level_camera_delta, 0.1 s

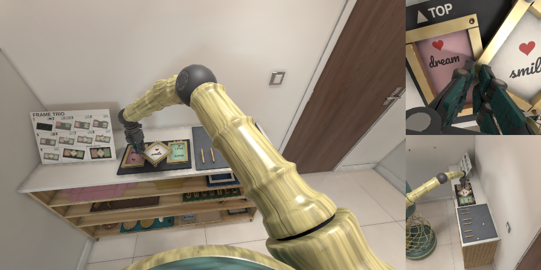R -367 654 634, 0 100 0, 92 0 -39, 10. Base. Head -9 40. Camera 721, 0 65 76, 100 0 0

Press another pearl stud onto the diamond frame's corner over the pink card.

R500498501500500499514 B500500500 E500500
